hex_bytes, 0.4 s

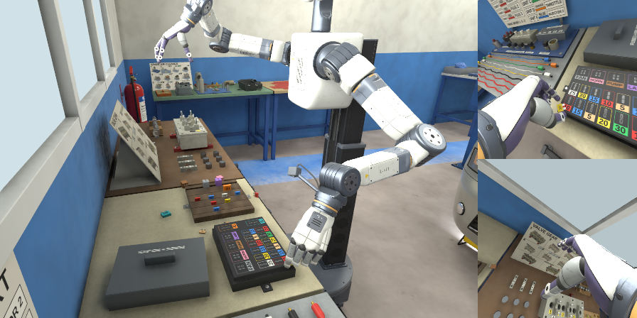R -240 91 1171, 0 100 0, -98 0 -19, 96, tips 15 -12 123, 21 106 124, 4 106 125, -13 107 122, -28 104 102. L 124 497 560, -26 96 14, 46 -1 89, 14, tips 15 -26 124, 15 -67 125, 7 -44 74, -10 -41 65, -22 -39 59. Base. Camera 1352, 0 39 92, 100 0 0

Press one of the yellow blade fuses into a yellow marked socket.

8008008008008008000008008008008008008008008008008008008008008008007B380981A82ACA87C4D9E80080080080080080080080080080080080080B7FD80C800800800
